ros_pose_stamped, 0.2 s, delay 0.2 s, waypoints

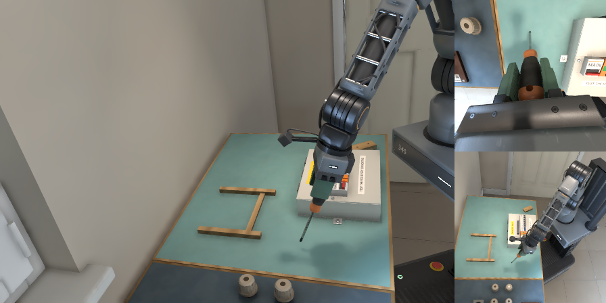R 487 116 179, 29 -11 -95, -33 -94 1, 31. Base. Camera 755 797 703, -10 -87 -49, -97 20 -16
pose: {position: {x: 0.4874, y: 0.1155, z: 0.1793}, orientation: {x: 0.974, y: -0.164, z: 0.153, w: 0.030}}
gripper: {position: 0.0311}
base: {forward: 0.0000, left: 0.0000, turn_left: 0.000}

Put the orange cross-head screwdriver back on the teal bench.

pose: {position: {x: 0.4956, y: 0.1262, z: 0.1690}, orientation: {x: 0.952, y: -0.249, z: 0.176, w: 0.043}}
gripper: {position: 0.0220}
base: {forward: -0.0003, left: 0.0000, turn_left: 0.000}
